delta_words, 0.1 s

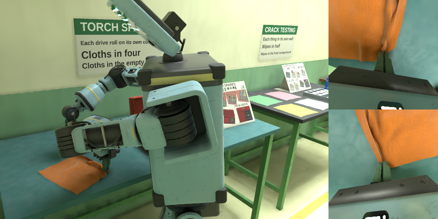R -414 648 1166, 13 98 -14, -63 -3 -78, 3. L -243 645 1034, -12 99 6, 63 3 78, 2. Base. Camera 665, 1 32 95, 100 -4 0

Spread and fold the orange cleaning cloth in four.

R down 3 open 1 L down 2 tipaway 0 open 1 B500500500
